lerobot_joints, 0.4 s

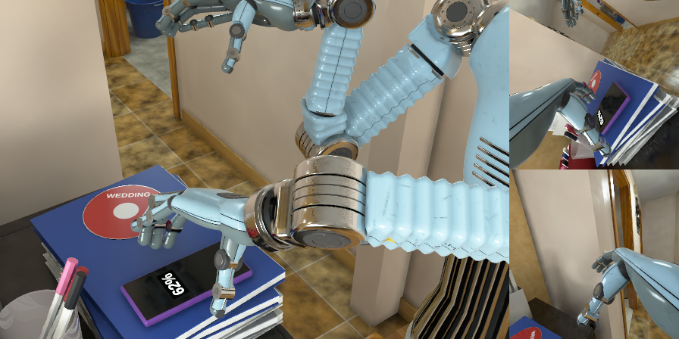R joints 40 19 15 144 -25 -113 56, 467 -355 249, 78 10 -62, 31 -92 23, 108, tips 16 23 126, 25 155 127, 7 155 127, -11 156 122, -28 156 103. L joints 87 36 -65 56 118 -54 -73, 662 -46 128, 43 1 -90, 0 100 1, 108, tips 16 -23 126, 25 -155 127, 6 -155 127, -11 -156 122, -28 -156 103. Torso joints 552. Camera 890 427 647, -45 -67 -59, -83 56 0
{"right_j1.pos": 39.8, "right_j2.pos": 18.9, "right_j3.pos": 15.4, "right_j4.pos": 143.8, "right_j5.pos": -25.5, "right_j6.pos": -112.8, "right_j7.pos": 55.8, "right_grip.pos": 100, "right_thumb_x.pos": 16.1, "right_thumb_y.pos": 22.8, "right_thumb_z.pos": 126.3, "right_index_x.pos": 24.9, "right_index_y.pos": 155.3, "right_index_z.pos": 127.3, "right_middle_x.pos": 6.5, "right_middle_y.pos": 155.1, "right_middle_z.pos": 127.3, "right_ring_x.pos": -11.4, "right_ring_y.pos": 155.8, "right_ring_z.pos": 122.5, "right_little_x.pos": -28.0, "right_little_y.pos": 155.9, "right_little_z.pos": 103.0, "left_j1.pos": 87.1, "left_j2.pos": 36.1, "left_j3.pos": -64.6, "left_j4.pos": 55.7, "left_j5.pos": 118.1, "left_j6.pos": -53.9, "left_j7.pos": -73.3, "left_grip.pos": 100, "left_thumb_x.pos": 16.1, "left_thumb_y.pos": -22.9, "left_thumb_z.pos": 126.3, "left_index_x.pos": 24.9, "left_index_y.pos": -155.2, "left_index_z.pos": 127.3, "left_middle_x.pos": 6.5, "left_middle_y.pos": -155.1, "left_middle_z.pos": 127.3, "left_ring_x.pos": -11.4, "left_ring_y.pos": -155.8, "left_ring_z.pos": 122.4, "left_little_x.pos": -28.0, "left_little_y.pos": -155.7, "left_little_z.pos": 103.1, "t1.pos": 551.6}

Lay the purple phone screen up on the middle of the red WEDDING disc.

{"right_j1.pos": 39.5, "right_j2.pos": 18.8, "right_j3.pos": 15.4, "right_j4.pos": 144.0, "right_j5.pos": -25.5, "right_j6.pos": -112.7, "right_j7.pos": 55.9, "right_grip.pos": 100, "right_thumb_x.pos": 16.1, "right_thumb_y.pos": 22.8, "right_thumb_z.pos": 126.3, "right_index_x.pos": 24.9, "right_index_y.pos": 155.3, "right_index_z.pos": 127.3, "right_middle_x.pos": 6.6, "right_middle_y.pos": 155.1, "right_middle_z.pos": 127.3, "right_ring_x.pos": -11.4, "right_ring_y.pos": 155.8, "right_ring_z.pos": 122.5, "right_little_x.pos": -28.0, "right_little_y.pos": 155.9, "right_little_z.pos": 103.0, "left_j1.pos": 85.7, "left_j2.pos": 36.7, "left_j3.pos": -66.7, "left_j4.pos": 56.7, "left_j5.pos": 119.6, "left_j6.pos": -51.3, "left_j7.pos": -75.0, "left_grip.pos": 100, "left_thumb_x.pos": 16.1, "left_thumb_y.pos": -22.9, "left_thumb_z.pos": 126.3, "left_index_x.pos": 24.9, "left_index_y.pos": -155.3, "left_index_z.pos": 127.3, "left_middle_x.pos": 6.5, "left_middle_y.pos": -155.1, "left_middle_z.pos": 127.3, "left_ring_x.pos": -11.4, "left_ring_y.pos": -155.8, "left_ring_z.pos": 122.5, "left_little_x.pos": -28.0, "left_little_y.pos": -155.7, "left_little_z.pos": 103.1, "t1.pos": 552.7}
